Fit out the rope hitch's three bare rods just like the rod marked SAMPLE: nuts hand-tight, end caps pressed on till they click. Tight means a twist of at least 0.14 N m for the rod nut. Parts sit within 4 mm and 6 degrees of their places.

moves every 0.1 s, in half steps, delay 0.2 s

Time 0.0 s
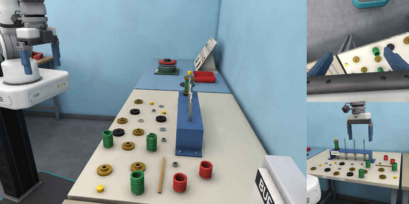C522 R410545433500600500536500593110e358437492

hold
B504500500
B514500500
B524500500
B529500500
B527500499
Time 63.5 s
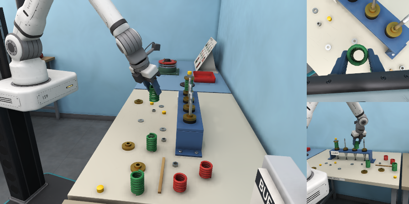C522 R504572463539586533564501423041e419459472

R595436534501536498500
R598450536501526498500
R598470536500516500500
R579510530500508500500
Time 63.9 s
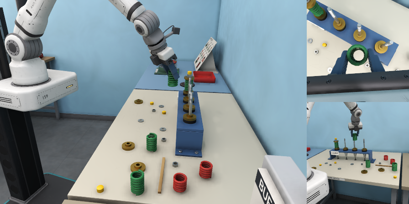C522 R523559470546586521542500409041e421458481

R555548521501504498500
R525576508
R506586501
R498588499
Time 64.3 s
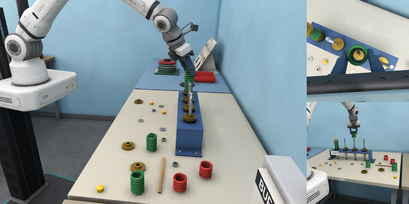C522 R539560476547586518535500406041e431466484

R496582500
R498560499
R498538499
R498516499
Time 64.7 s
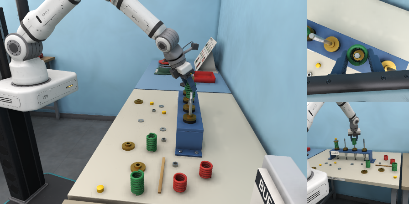C522 R540577476548586518535500406041e437474482

hold
hold
hold
hold
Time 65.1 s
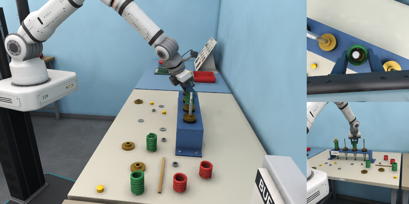C522 R540583476548586518535500406041e439477482

hold
R497496501
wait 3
R500504500
R499510502
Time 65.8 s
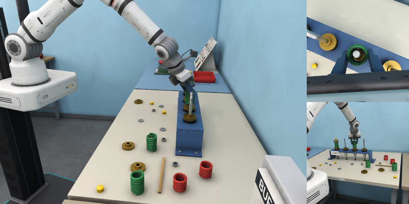C522 R540582476548586518535500406041e439476482

R499512502
R500510500
R498506499
hold
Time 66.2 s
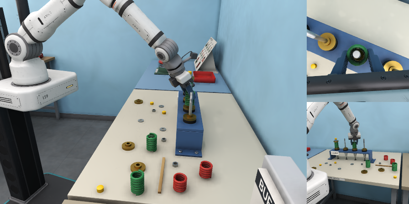C522 R540585477548586518535500406041e440477482

hold
hold
R500500500500500500514
R500500500500500500513
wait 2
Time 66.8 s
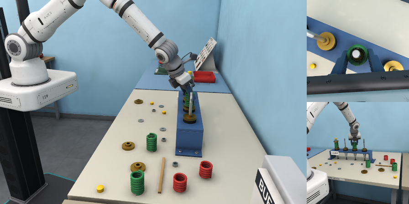C522 R540585476548586518535500406041e440478482

hold
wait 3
R490494497
R477488493
R456480480
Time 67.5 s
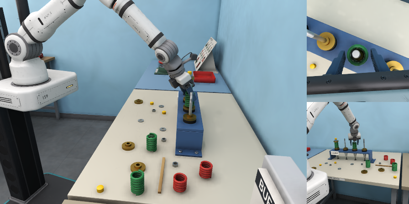C522 R540585476548586518535500406054e440478482

R439476465500502500510
R432484439500506500500
R436496419500510500500
R443510404500512500500
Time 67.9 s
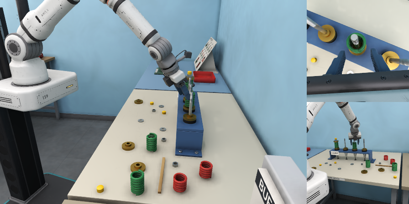C522 R532582473548586518535500406054e435472480

R450516399500512500500
R453520398499512502500
R453520398499514502500
R453520398500514500500
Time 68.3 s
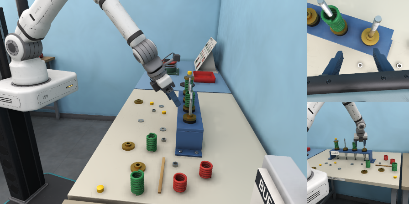C522 R520583454550586514527500404064e429468471

R453520398500514500500
R454520396500512500500
R454520396500514500500
R453520398500514500500
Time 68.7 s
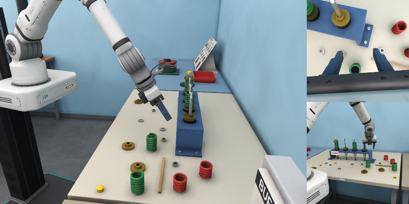C522 R511587433551586510518500402064e425470461

R453518398499514502500
R453518398497512501500
R453520398498514499500
R453522398500514500500
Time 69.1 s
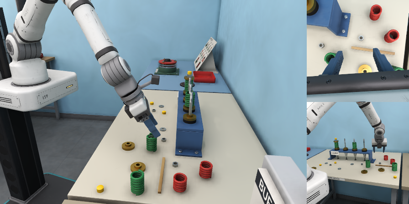C522 R501591412551586505509501400064e421474450

R455526402500514500500
R464538419500510500500
R474552445500508500500
R487550473
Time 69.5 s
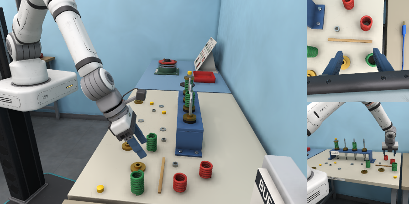C522 R492596391551586500499500400064e417480439

R496536491
hold
R500504500
hold
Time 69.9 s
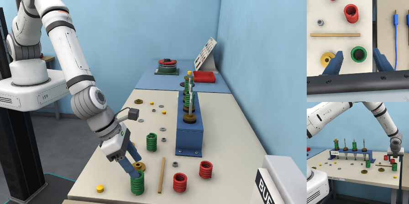C522 R488605384551586499496501400064e417487433

hold
R500508500
R500518500
R500536500
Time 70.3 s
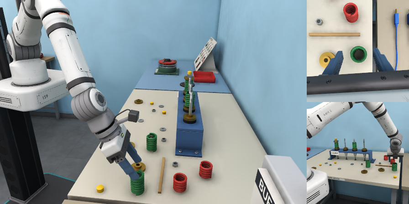C522 R488606384551586498496500400064e417487433

R503544499498500499487
R503542499
R500528500
hold
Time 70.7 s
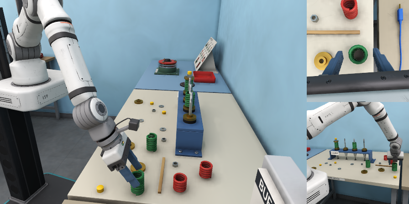C522 R489613383552586498496500400062e419492431

R500504500
R500500500
R500500500500500500475
hold
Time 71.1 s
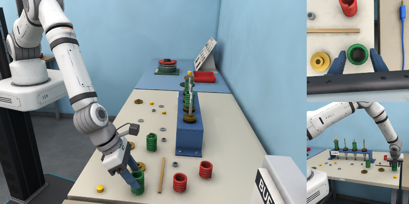C522 R489616383552585498496500400051e420494430

hold
hold
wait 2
R500488500
R501474503
